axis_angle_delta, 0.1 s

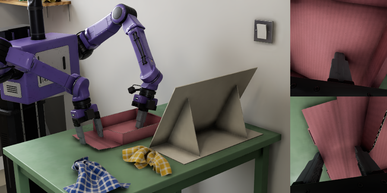R 432 -136 20, 22 4 -97, 31 94 11, 70. L 509 77 15, -10 -33 -94, 30 89 -34, 0. Base. Camera 1570 -1428 685, -54 79 -28, 83 56 -3

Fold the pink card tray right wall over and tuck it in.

right position: 0.5 0.4 0.5; rotation: 0.81 -0.41 -0.43 1.9; gripper: 7.0
left position: -0.1 0.0 -1.3; rotation: 0.25 0.96 -0.12 0.5
base: 0.0 0.0 0.0
